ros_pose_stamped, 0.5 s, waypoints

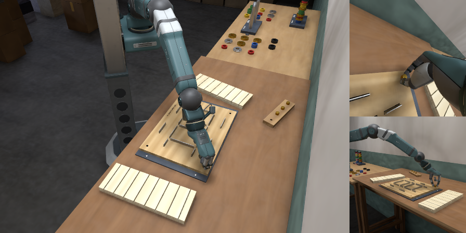R 158 -746 38, 0 -1 -100, 11 -99 1, 5, tips 15 33 124, 16 61 126, 7 44 63. Base. Camera -76 -1279 769, 17 73 -66, 97 -23 0
pose: {position: {x: 0.1577, y: -0.7461, z: 0.0381}, orientation: {x: 0.998, y: 0.056, z: -0.001, w: 0.003}}
gripper: {position: 0.0048}
thumb: {thumb_x: 0.0148, thumb_y: 0.0327, thumb_z: 0.1245}
index: {index_x: 0.0156, index_y: 0.0608, index_z: 0.1257}
middle: {middle_x: 0.0066, middle_y: 0.0443, middle_z: 0.0632}
base: {forward: 0.0000, left: 0.0000, turn_left: 0.000}

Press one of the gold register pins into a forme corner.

pose: {position: {x: 0.1576, y: -0.7462, z: 0.0370}, orientation: {x: 0.998, y: 0.056, z: -0.001, w: 0.002}}
gripper: {position: 0.0099}
thumb: {thumb_x: 0.0148, thumb_y: 0.0287, thumb_z: 0.1245}
index: {index_x: 0.0149, index_y: 0.0640, index_z: 0.1255}
middle: {middle_x: 0.0066, middle_y: 0.0433, middle_z: 0.0672}
